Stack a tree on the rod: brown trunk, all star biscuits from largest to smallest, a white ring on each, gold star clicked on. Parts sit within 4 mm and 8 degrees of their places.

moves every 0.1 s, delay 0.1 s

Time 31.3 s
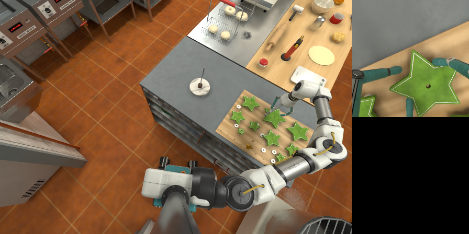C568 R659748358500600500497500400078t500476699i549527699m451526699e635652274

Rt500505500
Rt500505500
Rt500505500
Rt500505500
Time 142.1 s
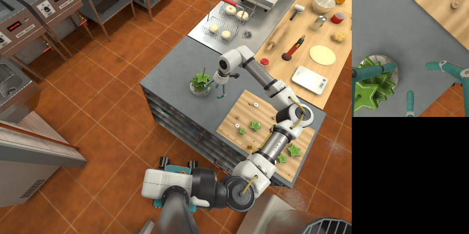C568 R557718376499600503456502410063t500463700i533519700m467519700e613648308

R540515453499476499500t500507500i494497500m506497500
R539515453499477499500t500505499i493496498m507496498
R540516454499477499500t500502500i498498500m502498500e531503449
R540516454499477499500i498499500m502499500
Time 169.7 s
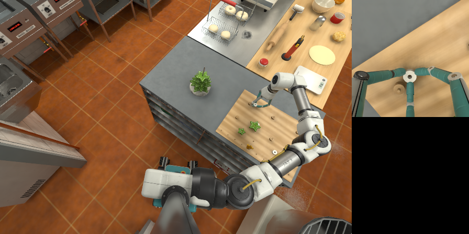C568 R633748371499600500484500401021t500483699i514508700m484509699e630660283

hold
hold
R499486499
R497472499
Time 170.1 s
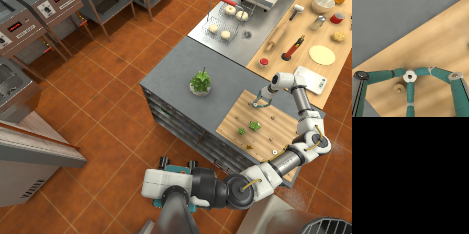C568 R633748371499600500484500401022t500483699i514508699m485509699e630660283

R486459504
R473454509
R460455515
R453459518
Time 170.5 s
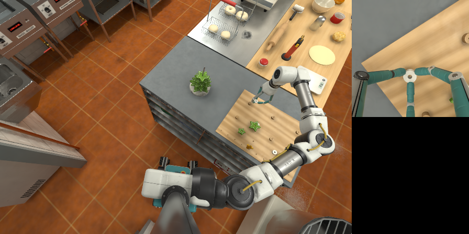C568 R626734374499600500484500401022t500483699i514508699m485509699e630655284

R449461519
R447462519e485485524
R447462519i493497498m506496498
R447462519
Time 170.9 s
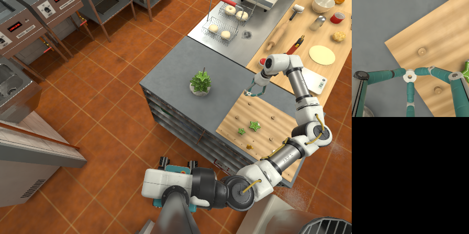C568 R611723380499600500484500401022t500483699i514508699m485509699e626652291

R447463519
R447463519
R447462519
R447462519
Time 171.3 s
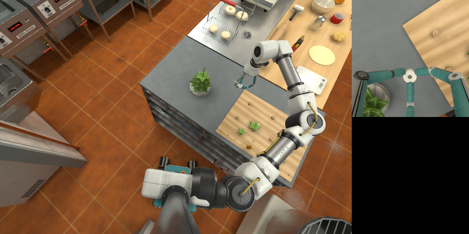C568 R591709388499600500484500401022t500483699i514508699m485509699e617645303

R447462519501500500500
R448463519
R447464519
R446465519
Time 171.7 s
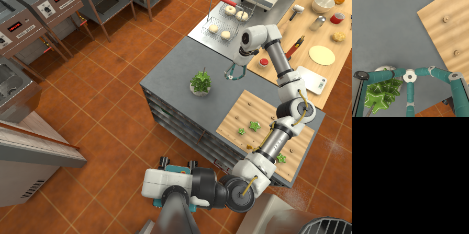C568 R573696395499600500484500401022t500483699i514508699m485509699e606639313

R444470520
R442477521
R439486522501500499500
R440495522
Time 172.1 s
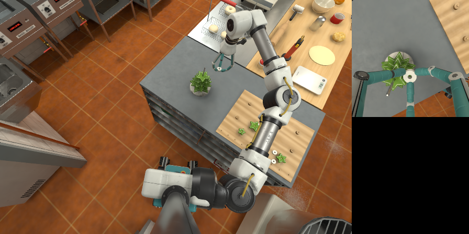C568 R554688403500600500484500401022t500483699i514508699m485509699e591634323

R451505518
R465512512
R481511506
hold
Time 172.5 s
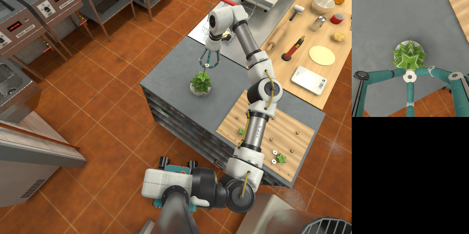C569 R542690408500600500484501401022t500483699i514508699m485509699e581634328

hold
hold
hold
hold
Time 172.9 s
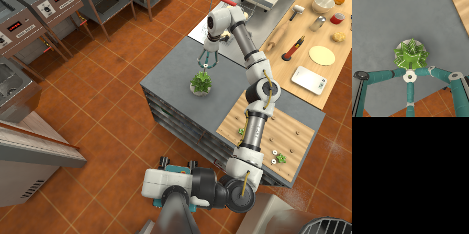C568 R541691408500600501484501401022t500483699i514508699m485509699e579635329

R499499498
hold
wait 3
R498502498499500501500
R498504498
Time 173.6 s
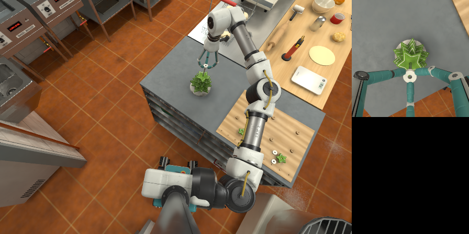C568 R541691408500600501484501401022t500483699i514508699m485509699e580635329

R498507498
R499510499
R499518499
R499527499
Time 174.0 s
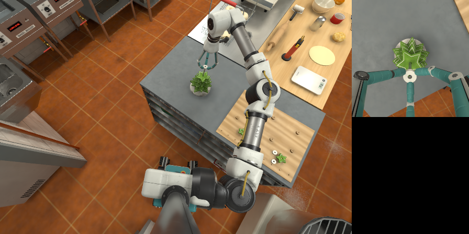C568 R540694408499600500484500401022t500483699i514508699m485509699e580638329

R498539499
R499545499
R499541498
R499530498t500504499i496497499m505498499
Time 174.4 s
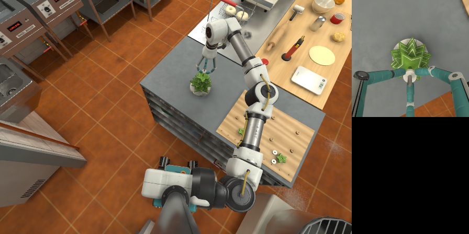C568 R540708408499600500484500401022t500483699i514508699m484509699e582645329

R499516498t500501500i499499500m502499500
Rt500499500i500501500m499500500
Rt500499500i501501500m499500500
Rt500498500i501501500m498501500
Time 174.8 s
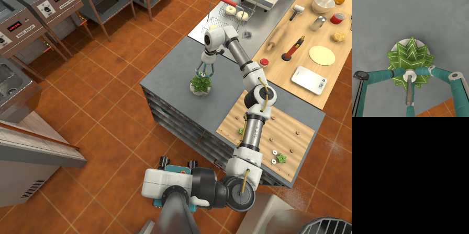C568 R540714408499600500484500401023t500482700i515509700m484509699e583647329

Rt500498500i502501500m498501500
Rt500498500i502501500m498501500
Rt500498500i503502500
Rt500498500
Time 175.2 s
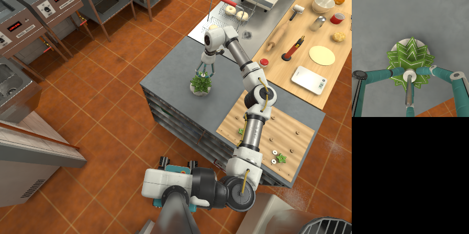C568 R540714408499600500484500401029t500479700i517510700m481511699e583647329

hold
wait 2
R502488496t500496500i504502500m496502500
R508479491
R522477480m497502500
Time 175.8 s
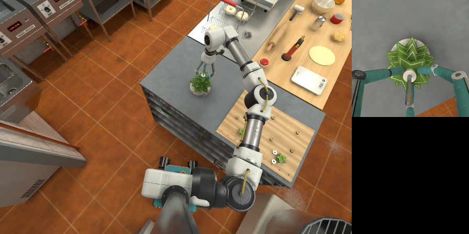C569 R541712407499600500484500401037t500475700i521513700m479512699e584646328

R536485468t500498500i502501500m498501500
R545495460t500493500i506503500m494504500
R548503457500499500500t500488500i510506500m490506500
R546509456499498500500i509505500m491505500
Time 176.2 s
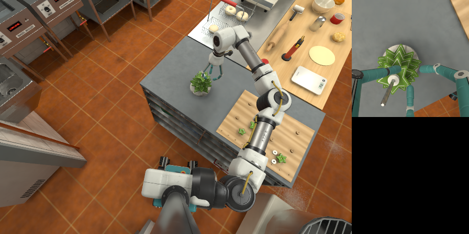C568 R551708399499600501484501401045t500471700i525515700m475514700e597645321

R545513456499497500500m495503500e548507460
R544515456
R544515456499497500500
R545515456
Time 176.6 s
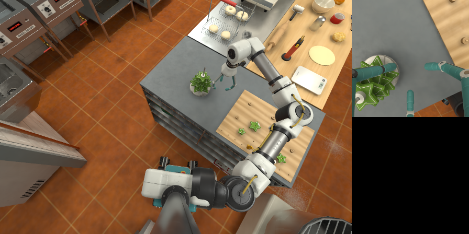C568 R567712384499600501487501401065t500461700i534520700m466519700e614647307

R545515456499498500500
R545515456499498500500
R544515455499497500500
R544515456
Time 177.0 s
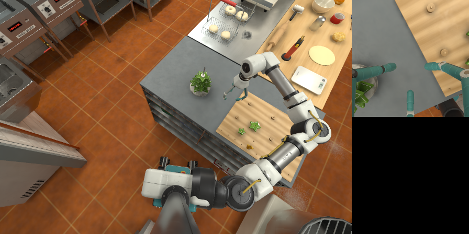C568 R585719367499600500490500401065t500461700i534520700m466519700e629651287

R544515456499497499500
R545515456
R545515456500498499500
R545515456500498500500
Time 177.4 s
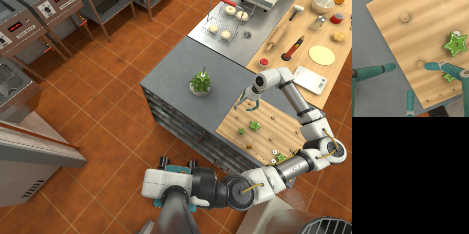C568 R599724354500600500493500400065t500461700i534520700m466519700e635652273

R544515456500497500500
R543517457
R540520460499498499500
R531524469
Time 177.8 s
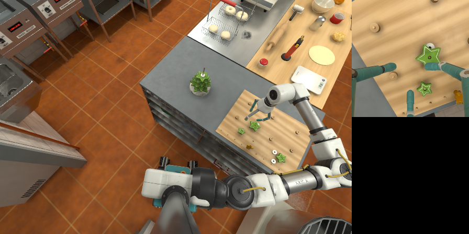C568 R616731338500600500496500400065t500461700i534520700m466519700e640653250

R520525480
R509519490500499500500
R503509496
hold
